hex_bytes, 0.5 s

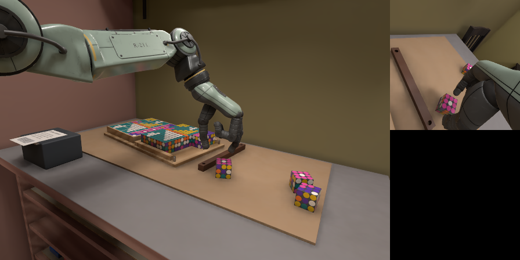R 72 208 577, -5 100 0, 98 5 -17, 29, tips 20 22 149, 20 90 150, 8 52 89, -13 48 80. Base. Camera 296, 1 28 96, 100 -4 0

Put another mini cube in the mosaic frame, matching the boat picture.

7A98B889D79980B711BDC800800800800800800800800800800800800800800800
